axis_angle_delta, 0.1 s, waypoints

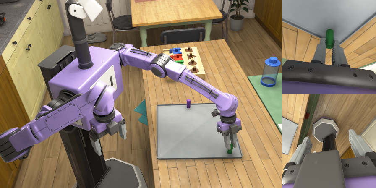R 375 -330 340, 0 0 -100, -41 -91 0, 94. L 721 73 57, 24 -24 -94, 70 71 0, 19. Base. Camera 824 -863 1082, -39 68 -62, 89 45 -8

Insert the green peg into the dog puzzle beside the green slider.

right position: 0.0 0.1 0.0; rotation: 0.14 -0.90 0.42 0.5
left position: 0.0 0.0 0.6; gripper: 0.0
